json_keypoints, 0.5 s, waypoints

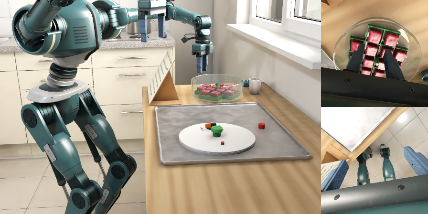R 471 -95 327, 0 0 -100, 0 -100 0, 110. L 473 347 122, 0 0 -100, 11 99 0, 38. Base. Camera 1095 -1203 492, -45 83 -31, 88 47 -2
{"right": {"points": [470.8, -94.7, 447.2, 470.8, -29.6, 327.2, 470.8, -159.6, 327.2]}, "left": {"points": [472.8, 346.5, 241.7, 476.1, 375.3, 121.7, 469.7, 317.7, 121.7]}, "base": [0.0, 0.0, 0.000]}

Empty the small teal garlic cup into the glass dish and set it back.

{"right": {"points": [471.0, -94.4, 447.5, 471.0, -29.4, 327.5, 471.0, -159.4, 327.4]}, "left": {"points": [459.9, 409.9, 239.3, 493.3, 452.0, 121.3, 479.2, 355.0, 123.5]}, "base": [0.8, -0.2, 0.000]}
